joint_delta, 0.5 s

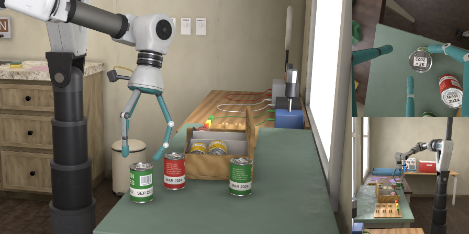R joints 63 84 -87 131 65 -89 -22, 353 -469 122, -9 -27 -96, 28 91 -29, 78, tips 0 -45 199, 39 23 200, -40 23 200. Torso joints 497. Base. Camera 615 -1497 441, -16 96 -21, 99 16 1

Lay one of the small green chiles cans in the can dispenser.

R465476470473444539522501t500501500i500500500m500500500 B500500500
